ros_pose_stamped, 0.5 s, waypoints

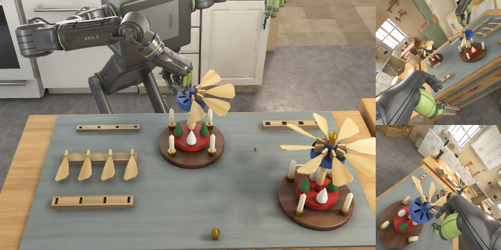R 498 -167 250, 12 -2 -99, 57 82 5, 4, tips 15 33 124, 16 61 125, 7 43 70, -10 41 60, -22 40 56. L 359 270 310, 0 -1 -100, -87 49 0, 32, tips 15 -23 124, 24 -71 125, 6 -70 126, -10 -40 66, -21 -39 60. Base. Camera 1348 -704 1008, -63 42 -66, 55 83 0
right_pose: {position: {x: 0.4976, y: -0.1672, z: 0.2495}, orientation: {x: 0.301, y: 0.952, z: 0.008, w: 0.060}}
right_gripper: {position: 0.0040}
right_thumb: {thumb_x: 0.0155, thumb_y: 0.0332, thumb_z: 0.1240}
right_index: {index_x: 0.0160, index_y: 0.0610, index_z: 0.1255}
right_middle: {middle_x: 0.0067, middle_y: 0.0432, middle_z: 0.0697}
right_ring: {ring_x: -0.0097, ring_y: 0.0413, ring_z: 0.0604}
right_little: {little_x: -0.0216, little_y: 0.0400, little_z: 0.0559}
left_pose: {position: {x: 0.3595, y: 0.2695, z: 0.3097}, orientation: {x: 0.503, y: -0.864, z: 0.003, w: 0.001}}
left_gripper: {position: 0.0325}
left_thumb: {thumb_x: 0.0151, thumb_y: -0.0229, thumb_z: 0.1243}
left_index: {index_x: 0.0236, index_y: -0.0705, index_z: 0.1252}
left_middle: {middle_x: 0.0062, middle_y: -0.0704, middle_z: 0.1258}
left_ring: {ring_x: -0.0099, ring_y: -0.0399, ring_z: 0.0661}
left_little: {little_x: -0.0211, little_y: -0.0393, little_z: 0.0597}
base: {forward: 0.0000, left: 0.0000, turn_left: 0.000}

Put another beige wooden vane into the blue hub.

right_pose: {position: {x: 0.4550, y: -0.2961, z: 0.1088}, orientation: {x: 0.281, y: 0.959, z: 0.011, w: -0.028}}
right_gripper: {position: 0.0045}
right_thumb: {thumb_x: 0.0155, thumb_y: 0.0325, thumb_z: 0.1240}
right_index: {index_x: 0.0157, index_y: 0.0612, index_z: 0.1254}
right_middle: {middle_x: 0.0057, middle_y: 0.0432, middle_z: 0.0736}
right_ring: {ring_x: -0.0097, ring_y: 0.0402, ring_z: 0.0650}
right_little: {little_x: -0.0209, little_y: 0.0390, little_z: 0.0592}
left_pose: {position: {x: 0.3596, y: 0.2677, z: 0.3100}, orientation: {x: 0.503, y: -0.864, z: 0.003, w: 0.000}}
left_gripper: {position: 0.0326}
left_thumb: {thumb_x: 0.0153, thumb_y: -0.0230, thumb_z: 0.1243}
left_index: {index_x: 0.0241, index_y: -0.0710, index_z: 0.1252}
left_middle: {middle_x: 0.0058, middle_y: -0.0712, middle_z: 0.1258}
left_ring: {ring_x: -0.0099, ring_y: -0.0398, ring_z: 0.0660}
left_little: {little_x: -0.0217, little_y: -0.0394, little_z: 0.0593}
base: {forward: 0.0001, left: 0.0001, turn_left: 0.000}
